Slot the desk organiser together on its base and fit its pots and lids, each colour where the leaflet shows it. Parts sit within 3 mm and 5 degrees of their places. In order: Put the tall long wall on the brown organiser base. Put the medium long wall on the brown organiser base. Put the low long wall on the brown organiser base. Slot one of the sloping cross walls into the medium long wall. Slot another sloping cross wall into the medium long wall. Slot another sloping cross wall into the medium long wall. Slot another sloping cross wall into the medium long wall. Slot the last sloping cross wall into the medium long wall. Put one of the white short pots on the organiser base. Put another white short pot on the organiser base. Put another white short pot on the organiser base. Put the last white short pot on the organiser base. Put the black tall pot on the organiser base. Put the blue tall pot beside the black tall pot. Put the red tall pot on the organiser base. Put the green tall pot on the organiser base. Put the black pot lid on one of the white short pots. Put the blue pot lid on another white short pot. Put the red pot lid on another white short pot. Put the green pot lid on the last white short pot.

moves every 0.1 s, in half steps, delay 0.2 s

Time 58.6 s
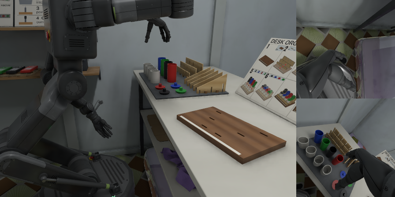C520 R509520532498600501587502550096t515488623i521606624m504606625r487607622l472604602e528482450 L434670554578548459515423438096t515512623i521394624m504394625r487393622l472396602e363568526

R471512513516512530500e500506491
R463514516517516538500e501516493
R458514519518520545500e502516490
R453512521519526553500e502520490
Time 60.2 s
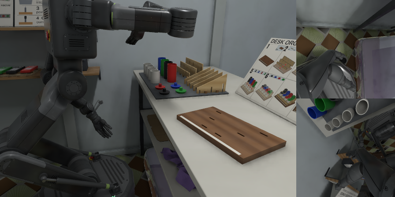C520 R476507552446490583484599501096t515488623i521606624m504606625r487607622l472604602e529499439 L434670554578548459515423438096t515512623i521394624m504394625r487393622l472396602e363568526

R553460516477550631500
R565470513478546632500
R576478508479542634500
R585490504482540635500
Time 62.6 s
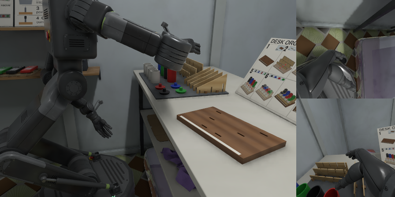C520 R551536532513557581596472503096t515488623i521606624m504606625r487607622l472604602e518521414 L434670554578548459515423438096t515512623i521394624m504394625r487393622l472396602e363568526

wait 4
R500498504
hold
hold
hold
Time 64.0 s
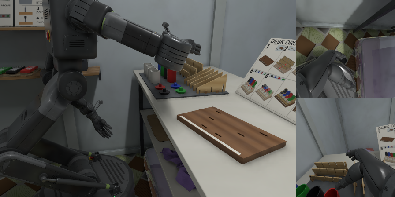C520 R551536532513557581596474503096t515488623i522605624m504606625r487595623l472600605e518521414 L434670554578548459515423438096t515512623i521394624m504394625r487393622l472396602e363568526

Rr502493473
Rl501500483
Rr500500495l501500493
R506502513495500502500t500505501i501492501m500495500r500501495
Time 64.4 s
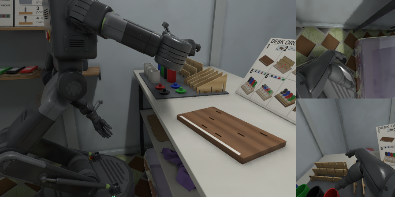C520 R551536532513557581596474503096t515488623i523606624m506606625r490540572l478539567e518521414 L434670554578548459515423438096t515512623i521394624m504394625r487393622l472396602e363568526

R517506534486500502500t500510501i501486501m500489500
R530510557476500504500t500511501i500486501m500488500
R537514573469500505500t500513500i500488500m500488500
R540516581466500507500t500512500i500489500m500488500e530464605
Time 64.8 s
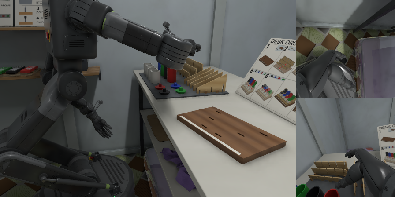C520 R552537534513560579597475504091t515493624i524597626m506601625r490540566l479539560e520521417 L434670554578548459515423438096t515512623i521394624m504394625r487393622l472396602e363568526

R541516582463500506500t500513500i500489500m500488500
R542514580463500506500t500513500i500489500m500488500
R540518581463498506500t500512500i500488500m500488500
R541518582466498507500t500510500i500487500m500488500
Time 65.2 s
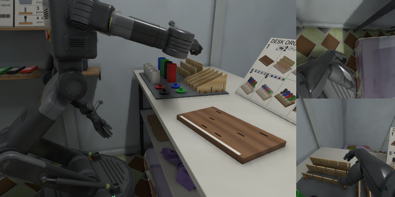C520 R560541549510577563598480509061t515508624i524582626m506585625r490540566l479539560e526514438 L434670554578548459515423438096t515512623i521394624m504394625r487393622l472396602e363568526

R541516582465500505500t500509500i500492500m500488500
R538516575467500504500t500509500i500494500m500493500
R534514566471500504500t500508500m500495500
R527510549477500504500t500503500m501497500
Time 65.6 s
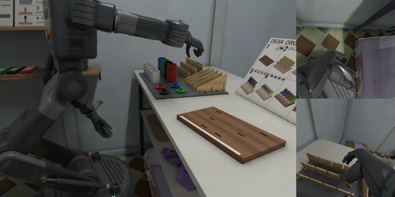C520 R569545565505591542598488515032t515521624i524568626m506570625r490540566l479539560e524508464 L434670554577548459515423438096t515512623i521394624m504394625r487393622l472396602e363568526

R514504527i500498500m500499500
Rt500505499i499496499m500496499r500500499l500501499
R503500497t500502500i500499500m500499500r499500500
Rt500501500i500501500
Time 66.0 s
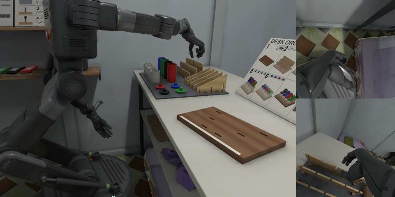C520 R573548576502596526598494517022t515528624i524565626m506565625r490540566l479539560e515502486 L434670555578548459515423438096t515512623i521394624m504394625r487393622l472396602e363568526

Rr500500501
Rl500500501
hold
R500498496
hold
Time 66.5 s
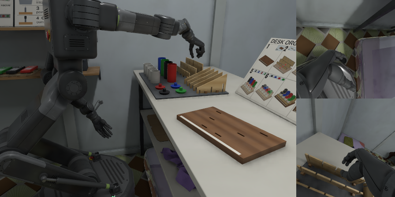C520 R574548576502596527598493517020t515529624i524564626m506564625r490540566l479540559e515503486 L434670554578548459515423438096t515512623i521394624m504394625r487393622l472396602e363568526

hold
hold
R500518500
R500538500
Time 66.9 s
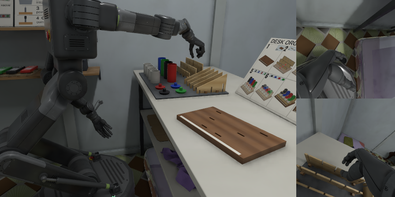C520 R574548575502596527598493516020t515529624i524564626m506564625r490540566l479539560e515503486 L434670554578548459515423438096t515512623i521394624m504394625r487393622l472396602e363568526

R500550500
R499544503t500503500i500497500m500497500
R498530501t500505500i500494500m500495500
R500514500m500495500
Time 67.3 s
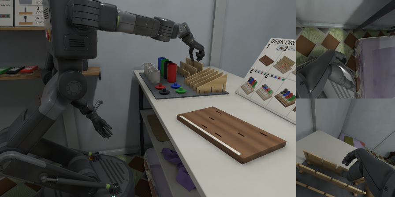C520 R574554575502596527598493517020t515529624i524564626m506564625r490540566l479539560e514506487 L434670555577548459515423438096t515512623i521394624m504394625r487393622l472396602e363568526

R501504497499500498500t500504500i500494500m500495500
Rt500504500i500494500m500495500
Rt500504500i500494500m500495500
Rt500504500i500494500m500494500
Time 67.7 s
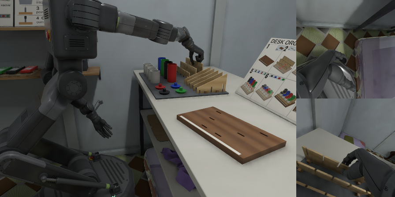C520 R574559576503596526598493517009t515534624i524558626m506559626r490540566l479539560e513508488 L434670555578548459515423438096t515512623i521394624m504394625r487393622l472396602e363568526

Rt500500499i500498499m500499499
Rt500507498i499496498m500498498r500500499l500500499
Rt501514495i498493496m499495497r500500497l500500497
Rt502520493i498494497m499493497l501500497
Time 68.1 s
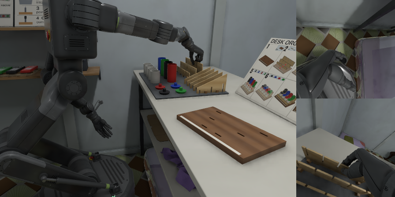C520 R574559576503596526598492517003t515536625i524554627m506554626r490540566l479539560e513508488 L434670554578548459515423438096t515512623i521394624m504394625r487393622l472396602e363568526

Rt502518493i498493496r500500497
R500494500t502518493i498491496m500492496r500500497l501501498
R500482500t502517494i498490496r500500497l501500498e505484498
R499468498r500500497l500500498
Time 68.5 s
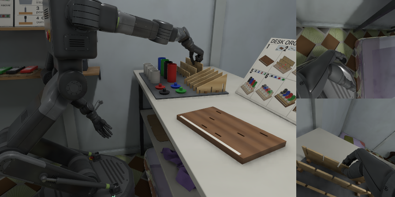C520 R574559576503596526598493517000t515538624i524553626m506553625r490540563l479539557e513508488 L434670555578548459515423438096t515512623i521394624m504394625r487393622l472396602e363568526

R501460497r500500497l500500498
R501462497
R499476498r500501497l500501498
R499490498
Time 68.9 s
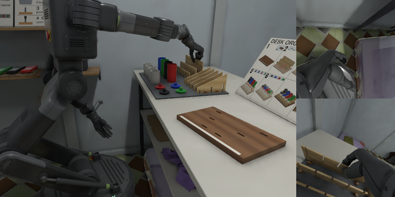C520 R574554576503596526598492517000t515538624i524553626m507553625r490540560l479540554e514505487 L434670555578548459515423438096t515512623i521394624m504394625r487393622l472396602e363568526

hold
Rr499501499l500501498
hold
R499482498
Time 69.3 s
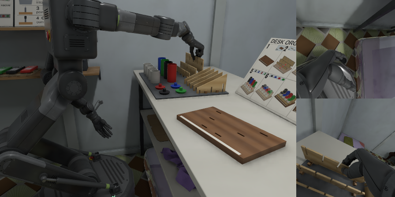C520 R574551575503596526598492517000t515538624i524553626m507553625r490541557l479541552e514504487 L434670555578548459515423438096t515512623i521394624m504394625r487393622l472396602e363568526

R499454498t502517494r500501499
R501428482
R502418451501498502500
R503434413501496502500
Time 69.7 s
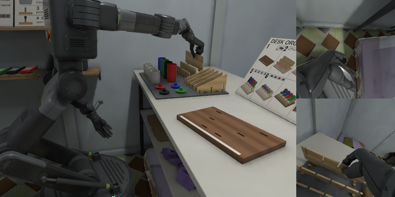C520 R574546576503596526598492517000t515538624i524553626m507553625r490542556l478542551e515502486 L434670555578548459515423438096t515512623i521394624m504394625r487393622l472396602e363568526

R503470380498494501500e554496366
R502498363498494501500e546506352
R502508357499494503500e531510350
R501510359499494503500e516512355
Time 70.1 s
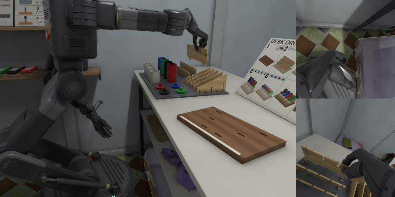C520 R574535557503597526598492519000t515538624i524553626m507553625r490542556l478542551e524498468 L434670554578548459515423438096t515512623i521394624m504394625r487393622l472396602e363568526

R501506361498494501500e502506357
R501506361498494501500
R502508359499494503500
R501508361499494503500
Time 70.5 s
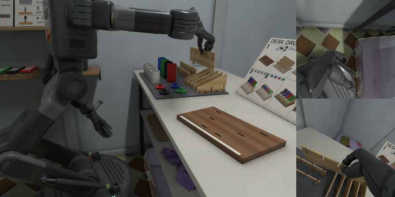C520 R575537529502597526597492523000t515538624i524553626m507553625r490542556l478542551e529500438 L434670554578548459515423438096t515512623i521394624m504394625r487393622l472396602e363568526

R501508361499494503500
R502506363498494501500e451486382
R502506363498494501500
R501504366498494501500
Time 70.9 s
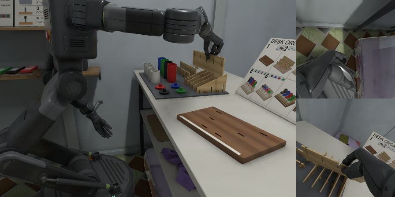C520 R575539500500597525596493527000t515538624i524553626m507553625r490542556l478542551e523501411 L434670554578548459515423438096t515512623i521394624m504394625r487393622l472396602e363568526

R500506364499494503500
R503506365499494503500
R504504367500494500500t503517494m498491496r500501500
R504506367500494500500
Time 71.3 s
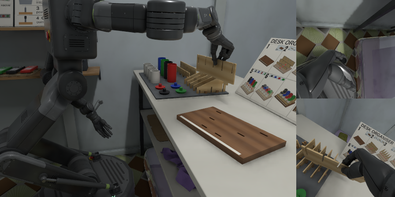C520 R576540471498597525595494531000t515538624i524553626m507553625r490542556l478542551e510497389 L434670554578548459515423438096t515512623i521394624m504394625r487393622l472396602e363568526

R503506365498494501500
R503506365498494501500
R503506365498494501500
R503506365498494501500
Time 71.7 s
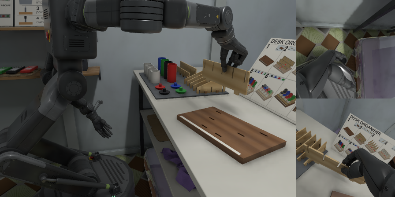C520 R576542443497597524593494535000t516538624i524553626m505552625r490543556l478542551e496493375 L434670554578548459515423438096t515512623i521394624m504394625r487393622l472396602e363568526

R503506365498494501500
R503510369498494501500e468498482
R503520374498494501500e483506490
R503538404e492504497
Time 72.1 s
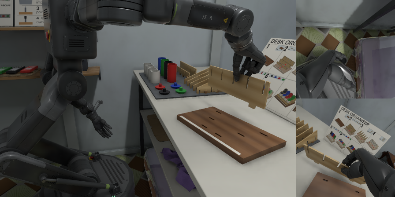C520 R577543415496597523592495539000t516538624i524553626m505552625r490543556l478542551e485488369 L434670554578548459515423438096t515512623i521394624m504394625r487393622l472396602e363568526

R502558451
R501554488
R501528502
R499504503
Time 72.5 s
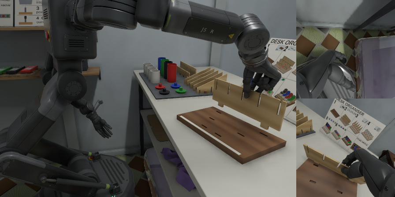C520 R577553398495597523591495541000t516538624i524553626m505552625r490543556l478542551e483489368 L434670554578548459515423438096t515512623i521394624m504394625r487393622l472396602e363568526

hold
hold
hold
hold
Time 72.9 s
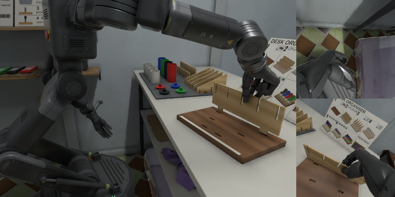C520 R577554398495597523591495541000t516538624i524553626m505552625r490543556l478542551e484489368 L434670554578548459515423438096t515512623i521394624m504394625r487393622l472396602e363568526

R502498505
R501498508t502517494m500492495
hold
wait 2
R502498504500498500500
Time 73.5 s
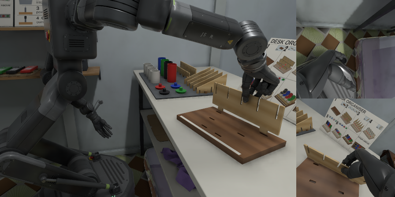C520 R577555398495597523591495541000t515538624i524553626m505552624r490543556l478542551e484489368 L434670554578548459515423438096t515512623i521394624m504394625r487393622l472396602e363568526

R503502503501492502500
R504506505502488504500
R504510505502490504500
R502508504501494502500
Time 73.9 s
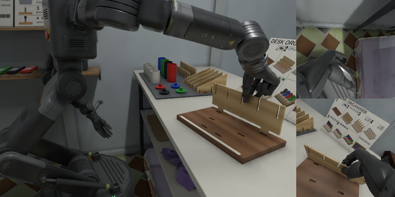C520 R577555399494597523590496544000t515538624i524553626m505552624r490543556l478542551e485490369 L434670554578548459515423438096t515512623i521394624m504394625r487393622l472396602e363568526

R502508504
R501508502
R501510502
R501510502
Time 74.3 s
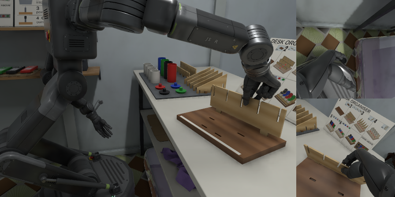C520 R578557399492597523588496547000t515538624i524553626m505552624r490543556l478542551e487491370 L434670554578548459515423438096t515512623i521394624m504394625r487393622l472396602e363568526

R499510503t501517494i497490496
R499508503
hold
hold
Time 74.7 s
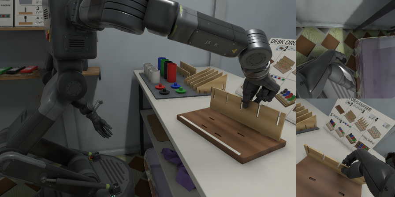C520 R577560399492597523588496547000t515538624i524553626m505552624r490543556l478542551e488491370 L434670554578548459515423438096t515512623i521394624m504394625r487393622l472396602e363568526

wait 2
R502500504t501511496i498493497m500495497
Rt500503499i500498499m500499499
Rt500499500i500501500m500501500
Rt500499500i500502500m500501500
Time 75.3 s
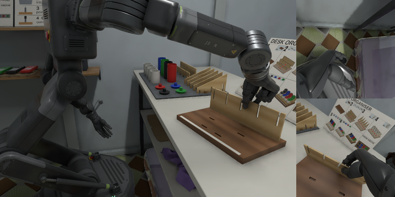C520 R577560399492597523588496547000t515538624i524553626m505552624r490543556l478542551e488491370 L434670554578548459515423438096t515512623i521394624m504394625r487393622l472396602e363568526

Rt500498500i500502500m500502500
Rt500498500i500503500m500503500
Rt500495500i500507500m500506501r500499502l500499501
Rt500497500m501505501r500500504l501497503
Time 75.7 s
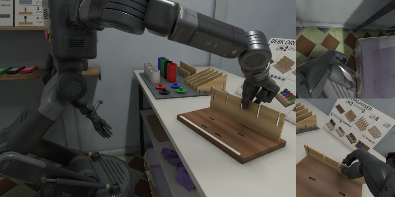C520 R578560399492597523588496547005t515535625i524555626m505554624r490543556l478542551e488491370 L434670554578548459515423438096t515512623i521394624m504394625r487393622l472396602e363568526

Rm501504501r500499504l501498505
Ri500501500r500497504
Rr500497504l500500502
Rm500501500r500499504l500500503
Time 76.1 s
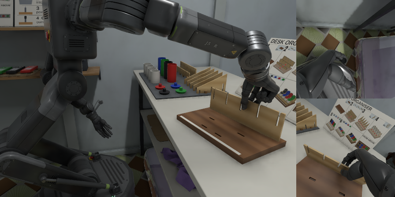C520 R578560399492597523588496547014t515532624i524562626m506560625r490542560l479539555e488491370 L434670554578548459515423438096t515512623i521394624m504394625r487393622l472396602e363568526

Rt500501500r500501503
Rr500500502l500500503
Rr500500502
hold
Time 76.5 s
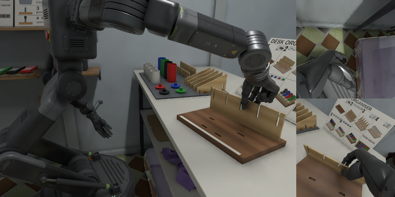C520 R578560399492597523588496547014t515532624i524561626m506561625r490541565l479539558e488491370 L434670554578548459515423438096t515512623i521394624m504394625r487393622l472396602e363568526

R501476502
R499446503
R496428530
R493430569500502500500t500499500i500501500m500501500
R494454608500506500500t500497500i500503500m500503500
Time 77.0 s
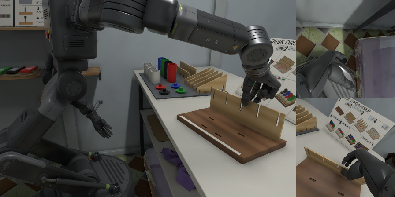C520 R578556399492597523588496547014t515533624i524561626m506561625r490540566l478539559e487491370 L434670554578548459515423438096t515512623i521394624m504394625r487393622l472396602e363568526

R492482629500508500500
R490502640500506500500
R490506640502506499500
R489506643502508499500
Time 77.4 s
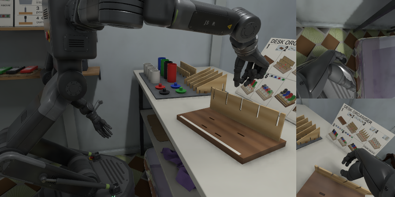C520 R576546417493597523590496544018t515530624i524564626m506564625r490540566l478539559e486489369 L434670554578548459515423438096t515512623i521394624m504394625r487393622l472396602e363568526

R489506643502508499500
R489506643500508500500
R490506640500508500500e562520551
R489506643502508499500
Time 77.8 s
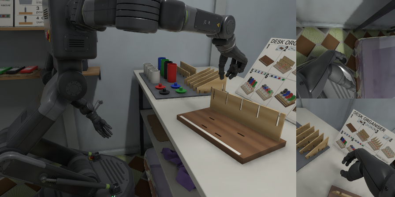C520 R574548446494597524592495540019t515530624i524564626m506564625r490540566l478539559e495493375 L434670554578548459515423438096t515512623i521394624m504394625r487393622l472396602e363568526

R490504640502508499500
R490506640500508500500
R491506642500508500500
R489506643501508497500e562524604
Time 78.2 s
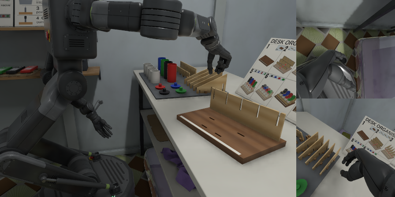C520 R572549475496597525594495535019t515530624i524564626m506564625r490540566l478539559e509498388 L434670554578548459515423438096t515512623i521394624m504394625r487393622l472396602e363568526

R490506638501508497500e554520610
R489506641502508499500e547520619
R488506639500508500500e537520626
R488506639499508498500e528516632
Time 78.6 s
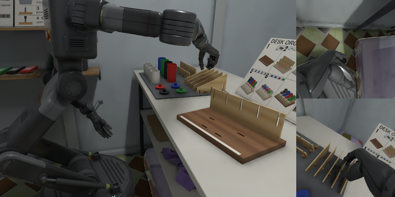C520 R570551503498597526595494530019t515530624i524564626m506564625r490540566l478539559e521503409 L434670554577548459515423438096t515512623i521394624m504394625r487393622l472396602e363568526

R489504641499508498500e517512635
R489506641501508497500e506512640
R489506641502508499500e493508641
R488508639502508499500e480504642
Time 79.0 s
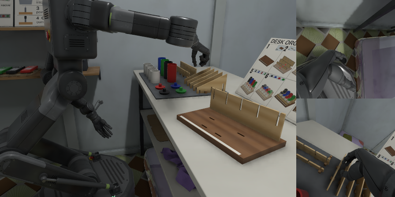C520 R567552532499597526597494525020t515530624i524564626m506564625r490540566l478539559e527506436 L434670554577548459515423438096t515512623i521394624m504394625r487393622l472396602e363568526

R488504635501506497500e468500644
R490502619501506497500e460498630
R492502595e458496607
R498502558502504499500
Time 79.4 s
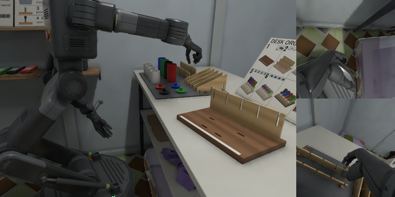C520 R565554561501596526598494519020t515530624i524564626m506564625r490540566l478539559e524507465 L434670554577548459515423438096t515512623i521394624m504394625r487393622l472396602e363568526

R499500522
hold
hold
hold
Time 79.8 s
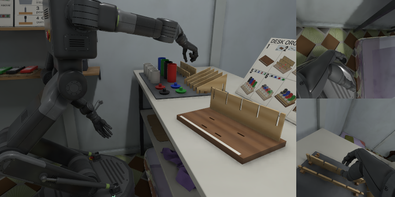C520 R564554575502596526598494517020t515530624i524564626m506564625r490540566l478539559e517507481 L434670555578548459515423438096t515512623i521394624m504394625r487393622l472396602e363568526

hold
hold
R500500496
R502500495
hold
